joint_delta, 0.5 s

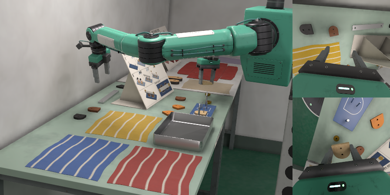R joints 65 58 -82 139 -110 90 -55, 368 -219 117, 1 0 -100, 71 71 1, 55. L joints 80 33 -78 65 -85 82 -154, 743 210 173, 0 -31 -95, -8 -95 31, 77. Torso joints 660. Base. Camera -162 1934 614, 36 -90 -26, -92 -38 6

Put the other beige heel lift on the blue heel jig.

R511395473508489533405485 B500500500
